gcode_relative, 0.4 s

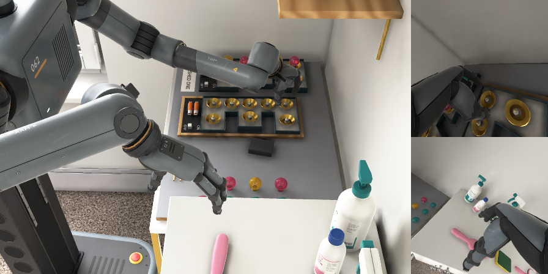R 450 -241 1163, -1 -1 -100, 100 1 -1, 96, tips 17 -13 122, 29 106 123, 6 107 125, -18 107 121. L 623 392 849, 0 0 -100, -56 -83 0, 32, tips 17 -13 123, 27 -79 125, 6 -44 74, -13 -40 66. Camera 586 -766 1850, -13 68 -72, 99 15 -3

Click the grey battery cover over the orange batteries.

T2 G91 G1 X0.1 Y1.1 Z27.6
